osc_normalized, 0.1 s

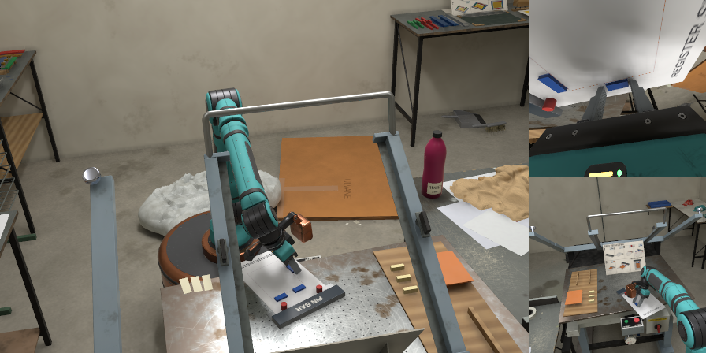R 739 -265 17, 7 43 -90, -99 17 0, 44. Base. Camera 1736 -1172 1090, -67 55 -49, 66 75 -6

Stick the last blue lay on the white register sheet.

[0.001, 0.000, 0.024, 0.002, 0.002, 0.000, 0.10, 0.000, 0.000, 0.000]
